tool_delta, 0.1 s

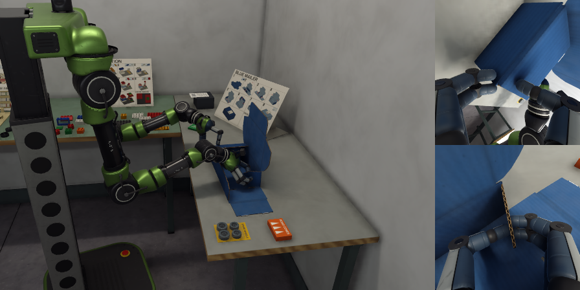R 168 784 1208, 74 62 -24, -32 2 -95, 0, tips 0 -3 125, 12 10 129, -12 12 130. L 19 733 1385, 49 73 -47, 66 -67 -35, 27, tips 0 21 127, 12 -24 130, -12 -23 129. Base. Camera 1613, 2 46 89, 100 -4 0

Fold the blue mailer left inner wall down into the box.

R486503507500499500500t500511493i500489494m500487493 L499498510518503504499t500501502i500503500m500500501 B500500500
